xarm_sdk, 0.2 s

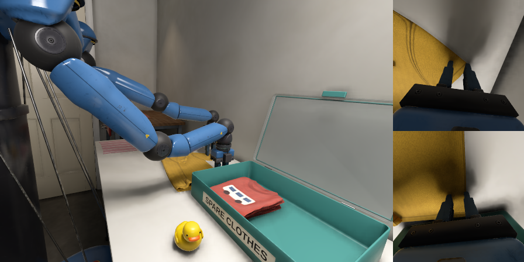R 632 -82 794, 0 0 -100, 100 7 0, 28. L 722 190 795, 1 0 -100, 100 -2 1, 27. Base. Camera 194 -736 1169, 41 88 -22, 91 -41 6
right.set_servo_cartesian([631.6, -82.4, 794.3, 179.8, 0.0, 93.8])
right.set_gripper_position(249)
left.set_servo_cartesian([722.0, 190.0, 794.6, 179.7, -0.1, 88.7])
left.set_gripper_position(243)
base.move(0.0, 0.0, 0.0)

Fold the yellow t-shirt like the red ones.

right.set_servo_cartesian([631.6, -82.4, 790.3, 180.0, 0.0, 93.8])
right.set_gripper_position(250)
left.set_servo_cartesian([722.3, 190.0, 790.7, 180.0, -0.1, 88.7])
